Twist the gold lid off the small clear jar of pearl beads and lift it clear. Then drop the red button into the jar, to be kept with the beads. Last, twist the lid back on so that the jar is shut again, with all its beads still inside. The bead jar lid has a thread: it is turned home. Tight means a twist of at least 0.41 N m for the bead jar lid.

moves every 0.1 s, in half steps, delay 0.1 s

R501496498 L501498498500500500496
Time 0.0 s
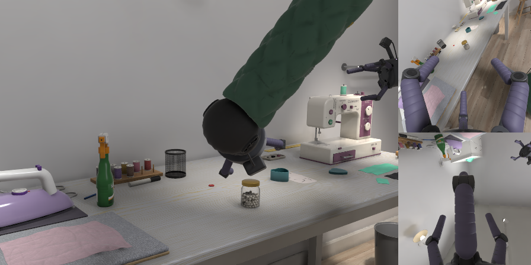C510 R616513581403516480525533409102e663430548 L524539463519530594598501480102e570457387

R492510499506500501500 L501500507495502506500
R478530499514502502500 L498502519487504518493
R459556499527502503500 L496506533481506529500
R443578501538502504500 L496508542475508535492
R433592503544504504500 L495510546472510538500
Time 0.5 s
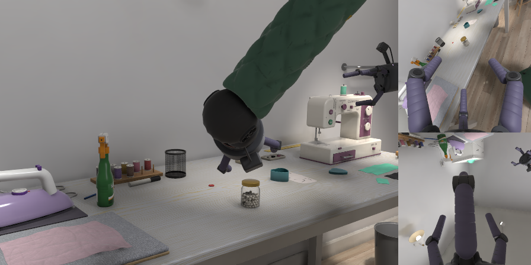C510 R612518581403516482524541412102e663431550 L523540466518538591597508477093e570455389

R429598503548504506500 L495508546471510540500
R427602502548504506500 L493508545471510540500
R426602499549504504500 L493508545471508540495
R426602499549506504500 L493508545471508540500
R426602499549506504500 L493510545471508540500
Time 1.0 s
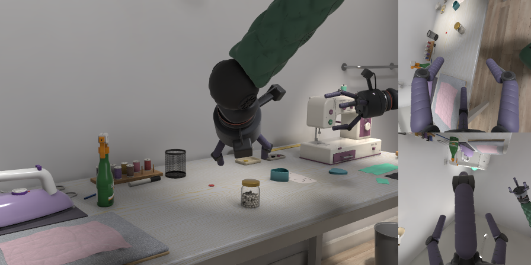C510 R597538582402517489520567429102e660443562 L522542475511558581591527468088e573449396

R426602499549506504500 L493510545472510538500
R425602501550506505500 L493508545472510538496
R425602501550506505500 L493506545471510540500
R425602501550504505500 L493506545471510540500
R425602501549504504500 L493506545471508540497
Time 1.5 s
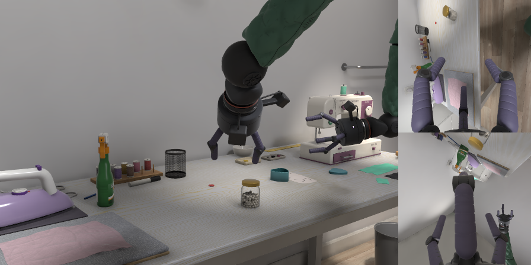C510 R582558583401515497515588454102e652461572 L520545485499574567579542455084e577445405

R425602501549504504500 L491506544471508540495
R425602501549506504500 L491506544471508540500
R425600501549506504500 L491506544473510540500
R432592500546506505500 L491504544474510539500
R443576501540504505500 L494504543475510535500
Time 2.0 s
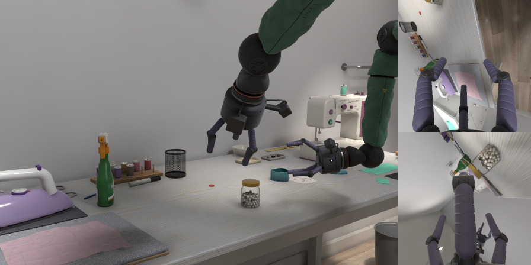C510 R567579583401511504511598484102e641483578 L518547493481583552563551441079e580441414

R458554501529504504500 L495502535481508529500
R476530500 L496498523489504519497
hold
R499502497503502499500
L501496498499500502500
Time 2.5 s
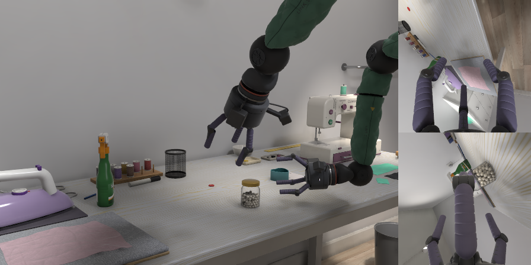C510 R560588584401508507508600499102e634496579 L517548499470585544553553434079e581441422

hold
hold
hold
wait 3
R503492499 L504494495
hold
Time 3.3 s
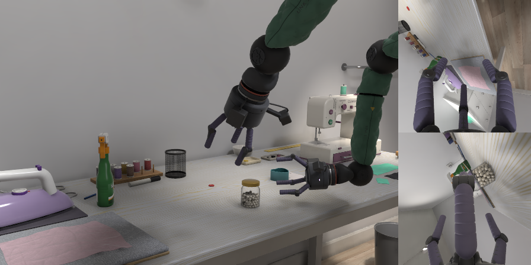C510 R560588584401509507509600499102e634496578 L517548499470585544553553433076e581441422

hold
hold
hold
R483506499
R465516500
R442526502
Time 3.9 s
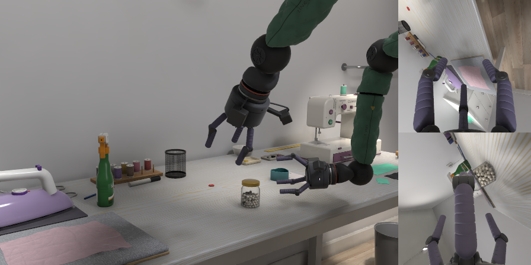C510 R560588584401509507509600499102e634496578 L517547499470585544553553433076e581441422

R429528503
R422522502
R424514503500500500500
R430506504
R439502503500500500460
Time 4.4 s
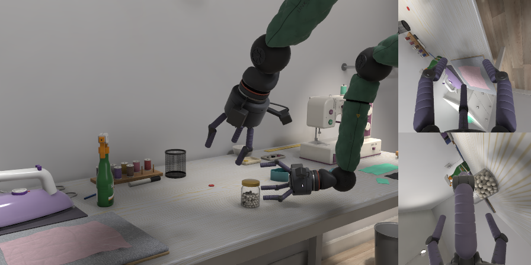C510 R547593584401509507509600499102e625502577 L517547499470585544553553433076e581441422

R458500501500500500460
R476496500500500500460
R490496498
R496496498500500500460
R501496498502500501460
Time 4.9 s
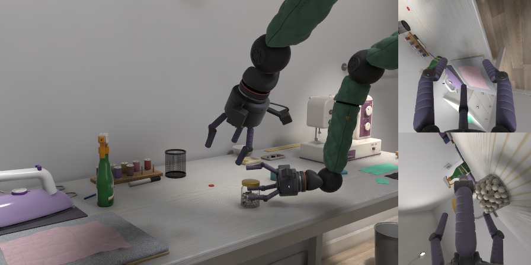C510 R538594585401509507509600499083e620503575 L517547499470585544553553433076e581441422

R501496498502500501460
R501496498502500501460
R501496498500500500460
hold
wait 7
R500478489 L508504517494500495500
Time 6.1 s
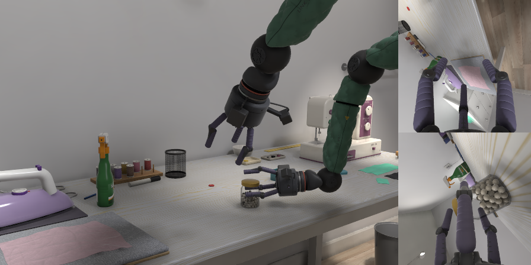C510 R538594585401509507509600499067e620504575 L517547499470585544553553433076e581441422

R498460475 L517510536485500489500
R492448455500492500500 L524518559474500484500
R488452433500482500500 L528524574470500480500
R483464411500468500500 L531526582466500478500
R480474394502460501500 L533526587464500477500
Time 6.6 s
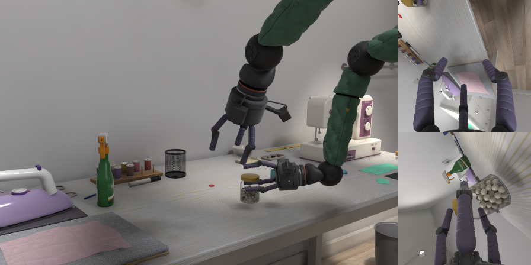C510 R537588578400509502509600500067e619498574 L520551508478592532557539427076e580444431

R479482385501454503500 L535526588465500475500
R479486381499452502500 L535526588465500475500
R480488379500450500500 L534528585465500475500
R481488382500452500500 L534530585466500478500
R483490391500456500500 L535536588474500484500
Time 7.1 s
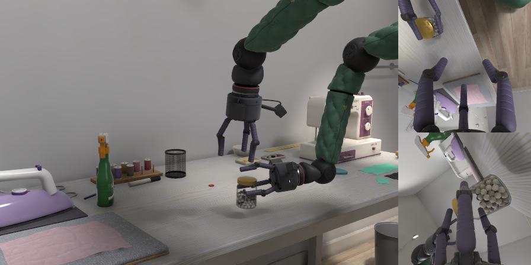C510 R532585556404509472508600502067e615495572 L526556526494599509561511421076e578457454

R488490409500464500500 L537540589
R492492439500476500500 L534538581
R498494466502486501500 L526530564
L517518540
hold
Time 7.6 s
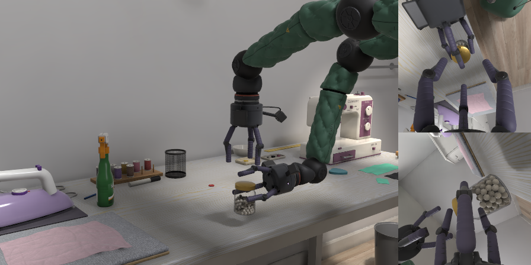C510 R530584543412509454508600504067e610495569 L532564542500600500561500421076e580476472

R501496498
hold
hold
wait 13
L502520496500508500497
L500546496500516500494
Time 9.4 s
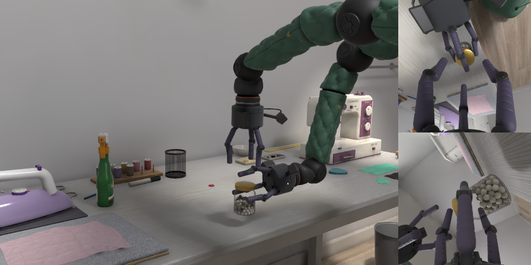C510 R530584543412509454508600504067e610495569 L532565544500600500561500421076e580479474

L500568496500526500500
L500574496500532500491
L502568496500536500500
L502558496500534500500
L502538496500526500500
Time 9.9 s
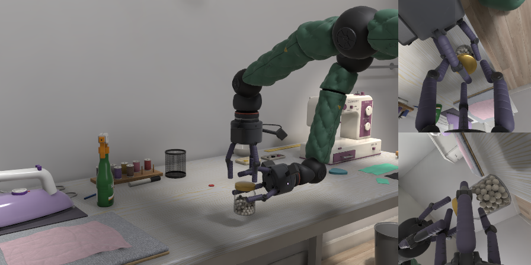C510 R530584543412509454508600504067e610495569 L532576544500600500548500412067e579486475

L502520496
hold
L503500497502502501476
hold
hold
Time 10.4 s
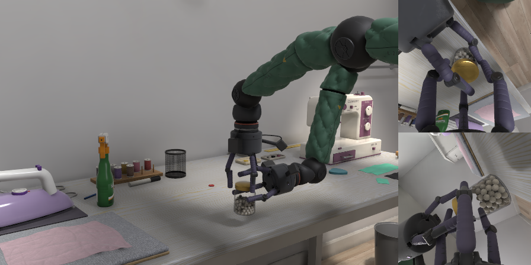C510 R530584543412509454508600504067e610495569 L532582543500600500537500407067e579490476

L502496496
hold
hold
L503496497500492500500
L503496497500452500500
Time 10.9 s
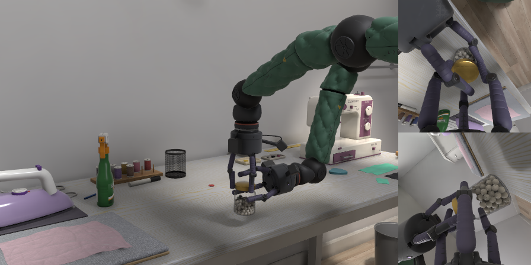C510 R530584543412509454508600504067e610495569 L532582543500600500537500407054e579489476

L503496497500408500500
L503496497500368500500
L502496496500350500500
L502494496500344500500
L502494496500352500510
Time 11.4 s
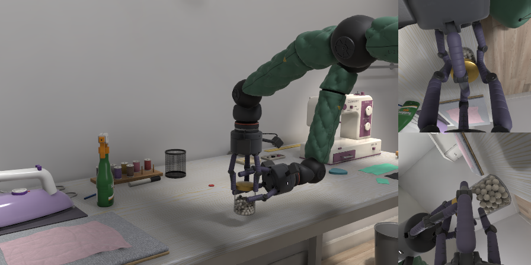C510 R530584543412508453507600504067e610495569 L532582543500600500581500441054e579489475

L502494496500390500500
hold
L503496497500472500500
hold
hold
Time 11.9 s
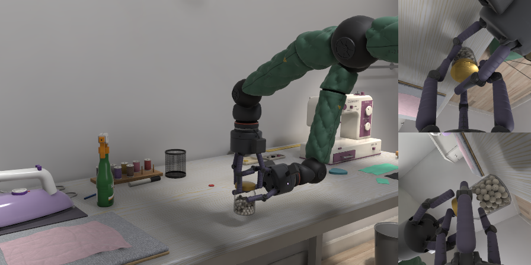C510 R530584543412509454508600504067e610495569 L532581543500600500600500505064e579489475

L501496498500506500500
L502496496500546500500
L502496496500592500500
L502496496500628500500
L503496497500646500500
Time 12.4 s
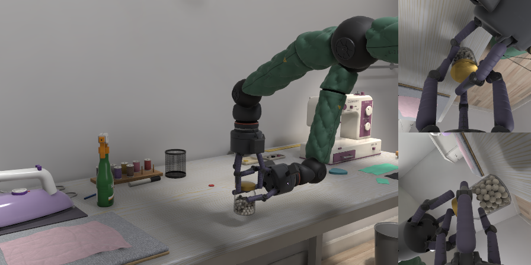C510 R530584543412509454508600504067e610495569 L532581543500600500599500488064e579490475

L503496497500652500500
L503496497500646500500
L502496496500608500500
L502498496500564500500
hold
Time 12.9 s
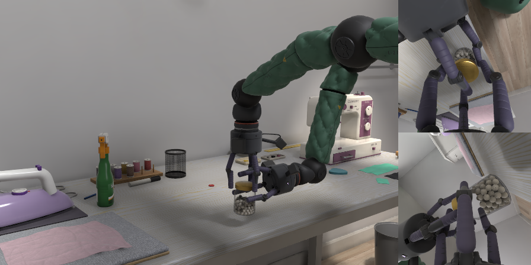C510 R530584543412509454508600504067e610495569 L532581543501600500549500413064e579489476

L501496498500510500478
hold
hold
L503496497
hold
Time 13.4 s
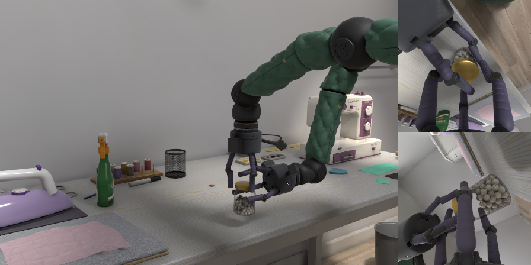C510 R530584543412509454508600504067e610495569 L532581543501600500537499407060e579490476

hold
L503496497502492501500
L502496496502452501500
L501496498502408501500
L501496498500372500500
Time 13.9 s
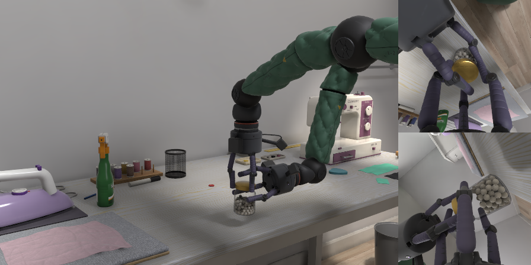C510 R530584543412509454507600505067e610495569 L532581543501600500542500409054e579489476

L501496498499354502500
L502496496499348502500
L503496497499354502510
L502496496499392502500
L502496496500436500500
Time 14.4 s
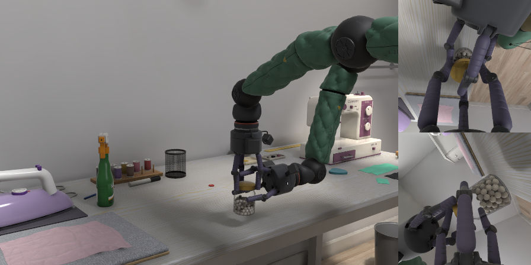C510 R530584543412508453508600504067e610495569 L532581543500600501598500479054e579489475

hold
hold
hold
L503496497499506502500
L503496497499546502500
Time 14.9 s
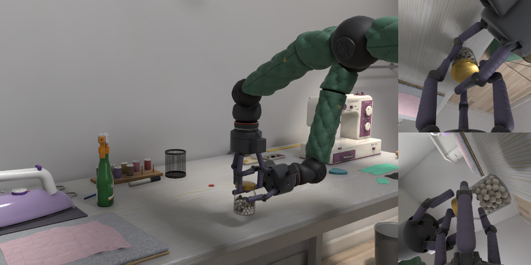C510 R530584542412509454508600504067e610495569 L532581543500600501600500507064e579490475

L503496497500592500500
L502496496500628500500
L502496496500646500500
L502496496500652500500
L503496497500646500500
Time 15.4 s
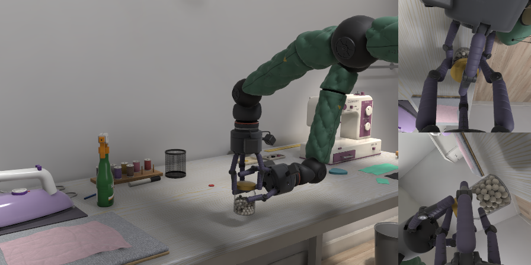C510 R530584543412509454508600504067e610495569 L532581543500600500588500452064e579489475

L503496497500608500500
L503496497500564500500
hold
L502496496500510500478
L502496496500502500500
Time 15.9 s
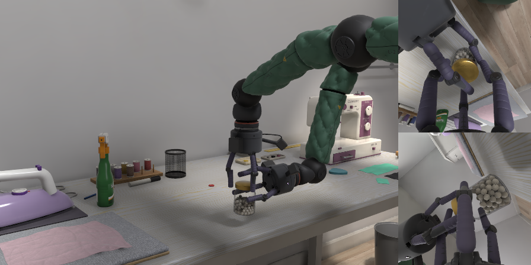C510 R530584543412509454508600504067e610495569 L532581543500600500539500408064e579489476

hold
hold
hold
hold
L502498496500492500500
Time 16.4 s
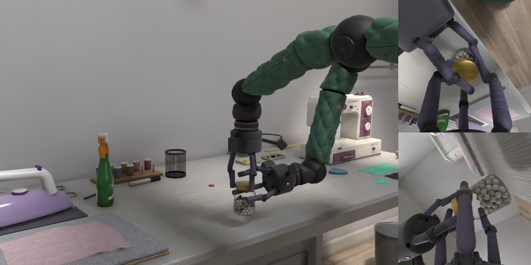C510 R530584542412509454508600504067e610495569 L532581543501600500538500407054e579489476

L502498496500454500500
L502498496500408500500
L502496496499372502500
L502496496499354502500
L503496497499348502500
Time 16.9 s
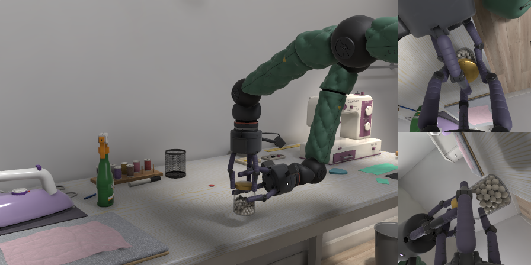C510 R530584542412509453508600504067e610495569 L532581543501600501568500427054e579489475

L503496497498354499510
L502496496498392499500
L502496496498436499500
hold
hold
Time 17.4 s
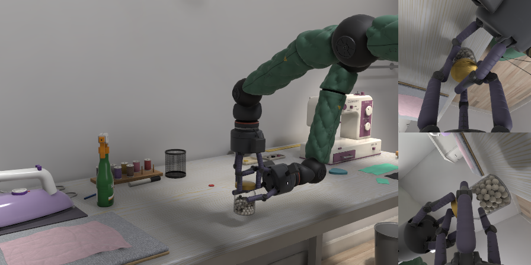C510 R530584543412509453508600504067e610495569 L532581543500600501600500502059e579489475

L503496497
L503496497500506500500
L503496497500546500500
L503496497500592500500
L502496496500628500500
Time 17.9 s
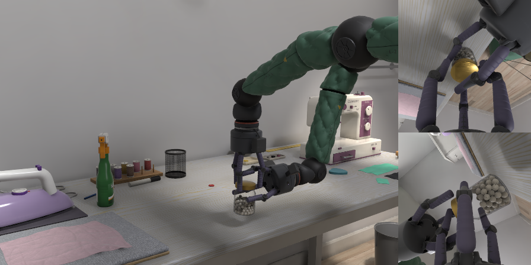C510 R530584543412509454508600505067e610495569 L532581543500600500600500501064e579490475

L502496496500646500500
L502496496500652500500
L502496496500646500500
L503496497500608500500
L503496497500564500500
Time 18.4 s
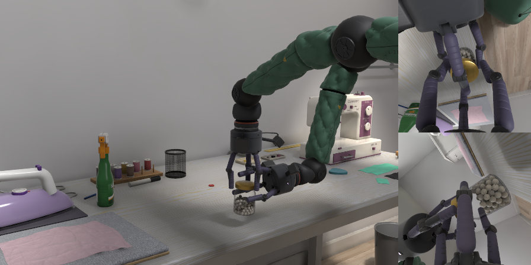C510 R530584543412509454508600504067e610495569 L532581543500600500562500421064e579489476

hold
L502498496500510500478
hold
hold
hold
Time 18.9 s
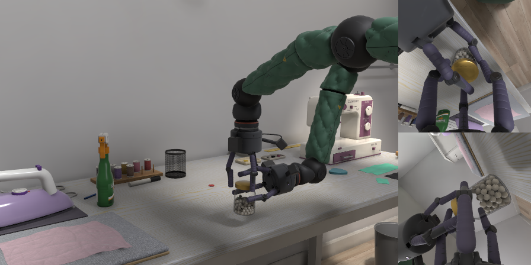C510 R530584543412509454508600504067e610495569 L532581543501600500537500407062e579489476

L503496497
hold
L503496497500492500500
L503496497500454500500
L502494496500408500500
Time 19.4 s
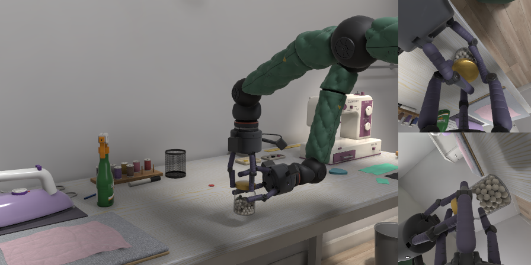C510 R530584542412509454508600504067e610495569 L532581543501600500538500407054e579489476

L502494496500372500500
L502494496500354500500
L502492496499348502500
L502492496499352502500
L503490497498390499500
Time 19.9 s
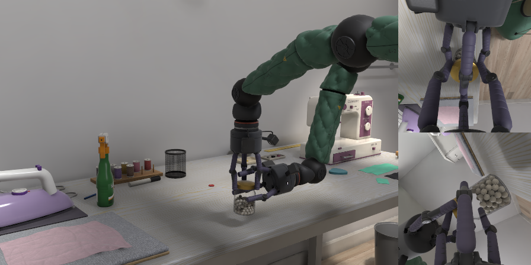C510 R530584543412509453508600503067e610495569 L532581543500600501591500459054e579489475

L503486497498436499500
hold
hold
hold
hold
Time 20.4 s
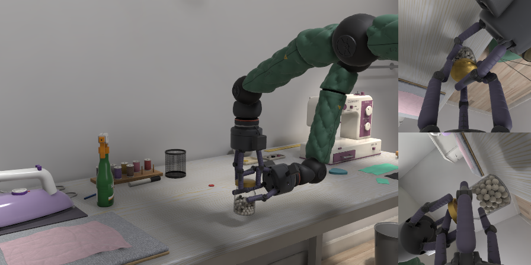C510 R530584542412509454508600504066e610495569 L532579543500600500600500506054e579489475

L502496496
hold
hold
hold
hold
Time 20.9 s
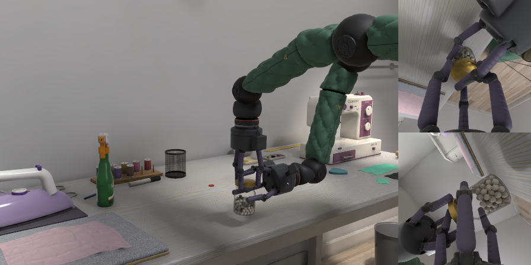C510 R530584543412509454508600505066e610495569 L532579543500600500600500506054e579489475

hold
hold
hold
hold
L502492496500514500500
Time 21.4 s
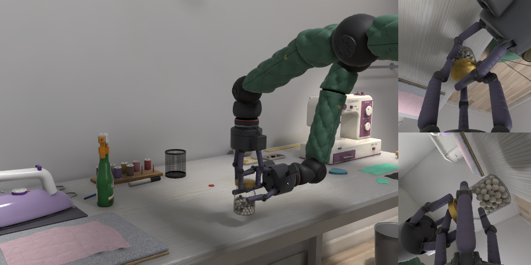C510 R530584543412509454508600504066e610495569 L532579543500600500600500506054e579489475

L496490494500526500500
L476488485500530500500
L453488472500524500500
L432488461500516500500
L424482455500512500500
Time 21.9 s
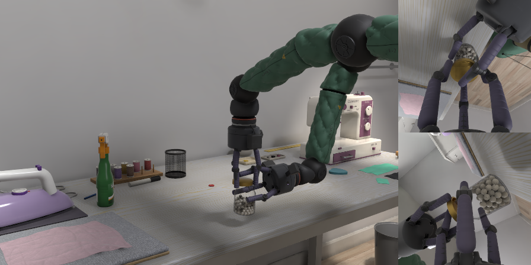C510 R530584543412509454508600504067e610495569 L529578542500600500600500493055e578489474

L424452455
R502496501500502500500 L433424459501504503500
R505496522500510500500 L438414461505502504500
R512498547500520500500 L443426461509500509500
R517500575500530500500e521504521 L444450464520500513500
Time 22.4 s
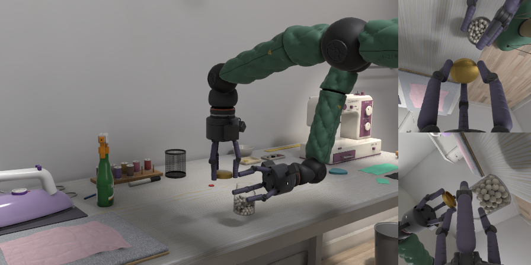C510 R530584543411509455508600504067e610495569 L514570534500600501599500488056e573490470

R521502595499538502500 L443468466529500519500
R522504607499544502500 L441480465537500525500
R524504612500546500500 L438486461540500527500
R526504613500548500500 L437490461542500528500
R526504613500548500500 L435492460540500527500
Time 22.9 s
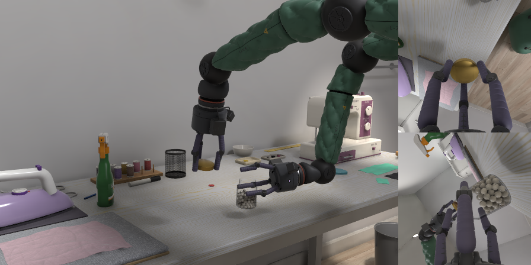C510 R533585561403508477508600502067e615495573 L503563528487597519598515489054e569476457

R524508603500544500500 L438494463539500526500
R521514590500538500500 L443494466535500525500
R516522566500526500500 L461494476525500518500
R513526545 L477494483
R508530530
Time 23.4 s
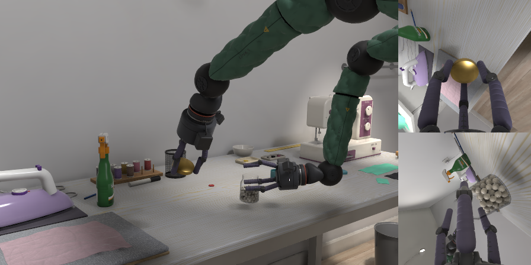C510 R537588580400508504508600499067e619498575 L491563522472586542594533495054e566470443

R506530520500502500528
R505522513
hold
hold
hold
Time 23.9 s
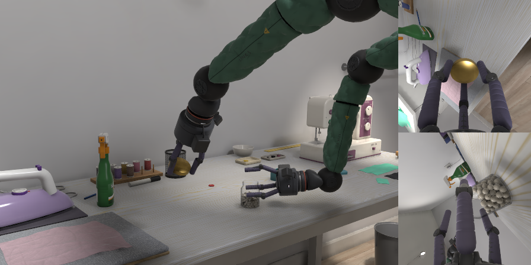C510 R538594585401508507508600499083e620503576 L489563521470585544594535496054e566470442

hold
hold
hold
R527486494
R552472493
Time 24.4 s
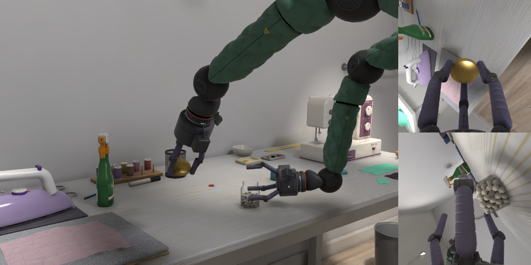C510 R538594585401508507508600499095e620504576 L489563521470585544594535496054e566470442

R576456492
R585444492499502497497
R570438494497504488500
R550436496494508473496
R523436502490512463500
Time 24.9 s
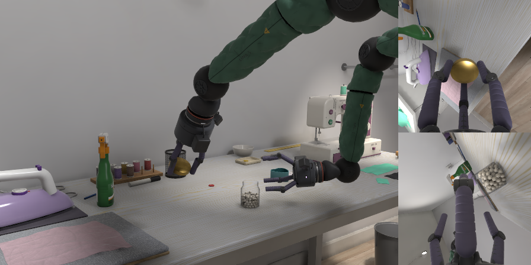C510 R552586584401512509512599498095e628494577 L490563521471585544594535496054e566470442

R504440511489514456500
R482448529488514458493
R465460554491514461484
R443474582492512464500
R428488601492512464492
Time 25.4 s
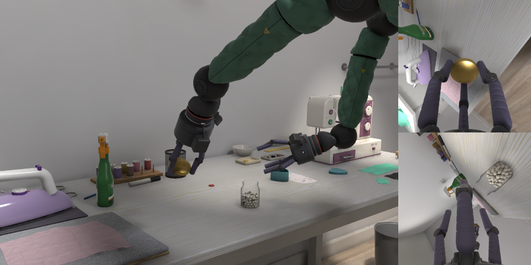C510 R550576590409539515537592489075e629470571 L489563521470585544594535496054e566470442

R417494616491512465500
R414496619491512465490
R413496621491512465500
R414496617491512465490
R432498599495512472500
